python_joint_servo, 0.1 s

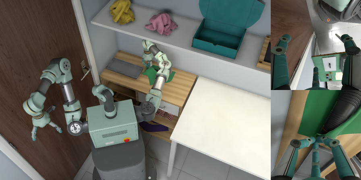R joints 94 38 -94 56 -122 110 23, 623 -357 52, 0 0 -100, -77 64 0, 1, tips 0 -10 146, 9 4 146, -5 2 146. L joints 141 -1 33 129 -10 104 61, 16 370 345, 3 6 -100, -37 -93 -7, 142, tips 0 82 147, 71 -41 147, -71 -41 147. Torso joints 246. Base. Camera -791 -39 1579, 61 -9 -79, -20 -98 -5
right.servo_j([1.634, 0.658, -1.641, 0.984, -2.128, 1.911, 0.398])
right.gripper.move(0.001)
right.move_thumb(0.000, -0.010, 0.146)
right.move_index(0.009, 0.004, 0.146)
right.move_middle(-0.005, 0.002, 0.146)
left.servo_j([2.462, -0.019, 0.571, 2.248, -0.168, 1.823, 1.066])
left.gripper.move(0.142)
left.move_thumb(0.000, 0.082, 0.147)
left.move_index(0.071, -0.041, 0.147)
left.move_middle(-0.071, -0.041, 0.147)
torso.move(0.246)
base.move(0.000, 0.000, 0.000)

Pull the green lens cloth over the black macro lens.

right.servo_j([1.637, 0.653, -1.643, 0.972, -2.127, 1.914, 0.390])
right.gripper.move(0.000)
right.move_thumb(0.000, -0.006, 0.143)
right.move_index(0.000, 0.000, 0.140)
right.move_middle(0.003, -0.002, 0.140)
